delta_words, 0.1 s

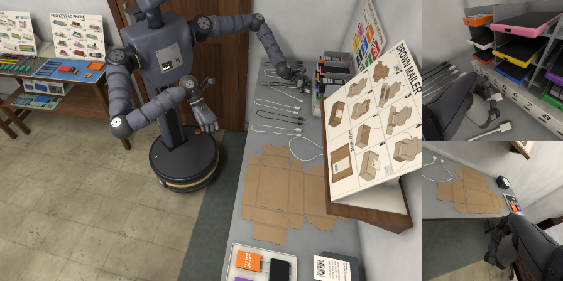R -57 835 746, 0 100 0, 60 0 -80, 12, tips 17 28 106, 17 66 108, 6 44 74, -10 40 66, -22 39 60. L 480 991 1150, 39 85 -34, -66 0 -75, 3, tips 18 -33 106, 21 -59 108, 6 -44 68, -10 -40 61, -21 -39 55. Base. Camera 1804, -5 77 63, 100 6 0

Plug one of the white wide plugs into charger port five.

R right 0 open 1t500499500i500500500m500500499r500500500l501500499 L right 1 tipaway 0 close 3t500492496i499509496m500500498r500500498l500500498 B500500500
